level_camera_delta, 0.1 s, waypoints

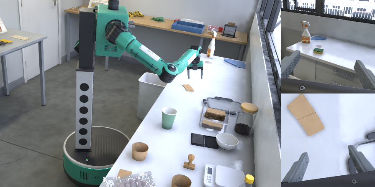R 482 784 1966, 20 98 8, 97 -19 -18, 80. L -5 593 2598, 100 7 6, 5 8 -100, 110. Base. Camera 920, 5 44 90, 99 -10 0

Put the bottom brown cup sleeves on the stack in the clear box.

R490510530495484508499 L500500500500500500500 B500500500
